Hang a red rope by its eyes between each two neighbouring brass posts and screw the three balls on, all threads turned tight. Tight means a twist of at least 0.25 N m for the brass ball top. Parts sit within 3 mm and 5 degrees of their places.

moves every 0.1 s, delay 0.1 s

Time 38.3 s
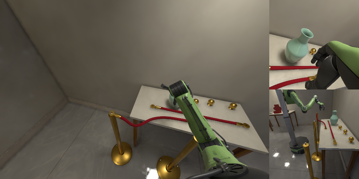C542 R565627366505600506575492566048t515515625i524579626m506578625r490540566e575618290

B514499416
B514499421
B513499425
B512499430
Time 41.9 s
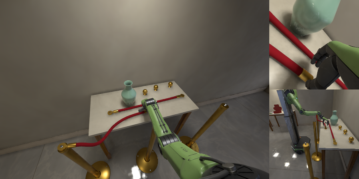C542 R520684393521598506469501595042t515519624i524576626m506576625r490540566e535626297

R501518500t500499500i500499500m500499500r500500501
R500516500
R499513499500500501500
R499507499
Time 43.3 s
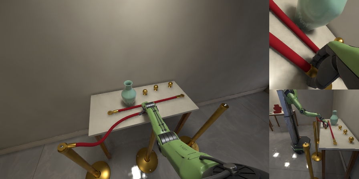C542 R520693393520598506469500595026t515525624i524565626m506566625r490540567e534624298

Rt500499500i500499499m500498500
Rt501508498i499496498m500497499r500500499
Rt502517495i499493497m500495497r500500497
Rt502524493i498489497m499492496
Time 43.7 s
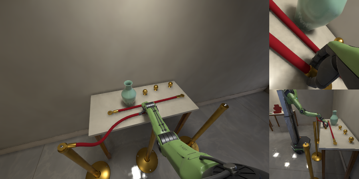C542 R520693393520598506469500595024t515524625i524563625m506564625r490540566e534624298

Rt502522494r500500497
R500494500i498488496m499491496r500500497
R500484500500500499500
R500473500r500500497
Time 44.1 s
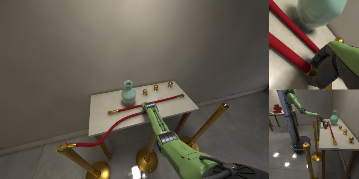C542 R520692392520598506469500595022t515527624i524563626m506564625r490540563e534625298

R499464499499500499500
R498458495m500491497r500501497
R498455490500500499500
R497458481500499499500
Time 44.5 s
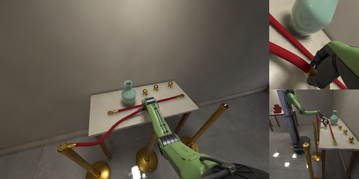C542 R520678392521598506469501595021t515526624i524563625m506563624r490540560e535626296

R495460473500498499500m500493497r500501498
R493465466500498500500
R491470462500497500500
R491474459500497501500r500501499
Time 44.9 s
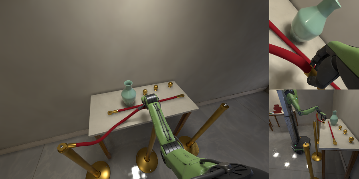C542 R518661380522597507467501594021t515527624i524563625m506562624r490542557e538632285

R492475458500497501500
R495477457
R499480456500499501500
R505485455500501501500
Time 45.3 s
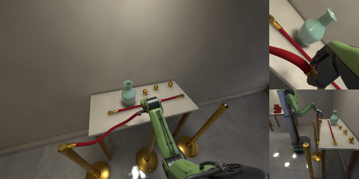C542 R515651362521597508463500593021t515527624i524563625m506562624r490543556e539636274

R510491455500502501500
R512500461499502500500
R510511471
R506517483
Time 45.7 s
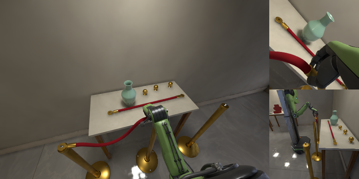C542 R519648345520598508465499594021t515527624i524563625m506562624r490543556e546639261

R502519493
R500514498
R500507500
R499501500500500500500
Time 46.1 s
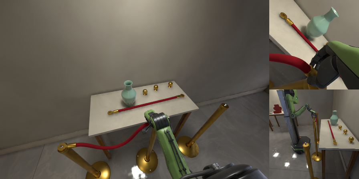C542 R521655342520598507465500594021t515527624i524563625m506562624r490543556e547639257

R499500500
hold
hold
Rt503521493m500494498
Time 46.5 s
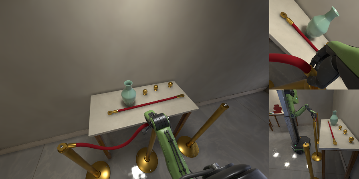C542 R521655342520598507465500594021t515527624i524563625m506562624r490543556e547639257

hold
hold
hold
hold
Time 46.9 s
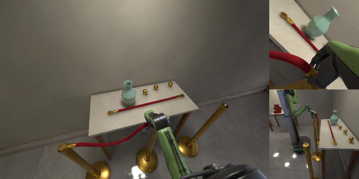C542 R521655342520598507465500594020t515527624i524563625m507563624r490543556e547639257

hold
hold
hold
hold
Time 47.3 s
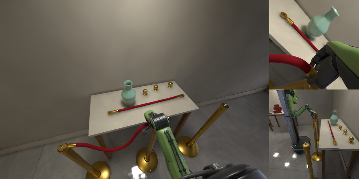C542 R521655342520598507465500594021t515527624i524563625m507563624r490543556e547639257

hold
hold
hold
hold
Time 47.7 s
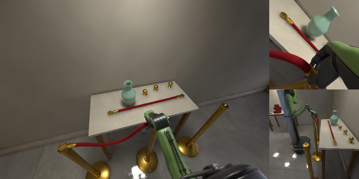C542 R521655342520598508465500594020t515527624i524563625m507563624r490543556e547639257

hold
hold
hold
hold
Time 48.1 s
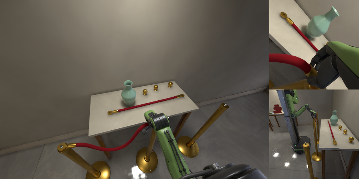C542 R521655342520598508465500594021t515527624i524563625m507563624r490543556e547639257

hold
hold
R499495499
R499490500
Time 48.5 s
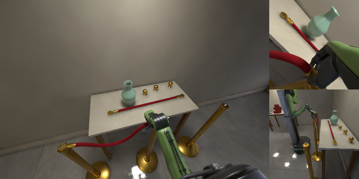C542 R521655342520598508465500594020t515527624i524563625m507563624r490543556e547639257

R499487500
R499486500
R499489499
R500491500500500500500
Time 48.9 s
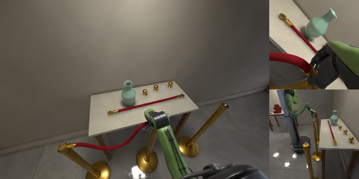C542 R520651342520598508465500594020t515527624i524563625m507563624r490543556e547639259

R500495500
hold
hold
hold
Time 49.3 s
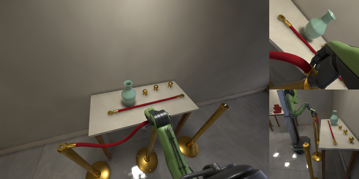C542 R520649342520598508466500594020t515527624i524563625m507563624r490543556e546639260

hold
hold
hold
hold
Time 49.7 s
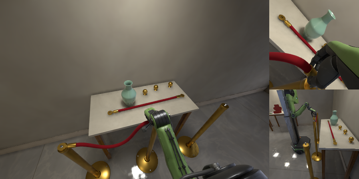C542 R520649342520598508466500594020t515527624i524563625m507563624r490543556e547639260

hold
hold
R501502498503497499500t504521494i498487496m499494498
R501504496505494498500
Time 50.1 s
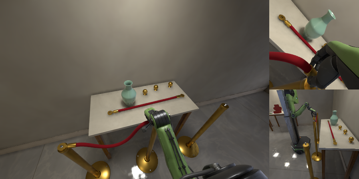C542 R520649342520598508466500594020t515527624i524563625m507563624r490543556e547639260

R502505495506493497500
R501505495506493497500
R501505495506493497500
R501505495506493497500
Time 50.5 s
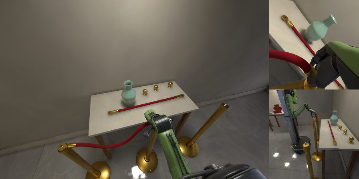C542 R521651341523596517457494590020t516528624i524564626m506563625r490543556e549639253

R501505495506493497500
R502506495505493496500
R502506495505493496500
R501506495506493497500
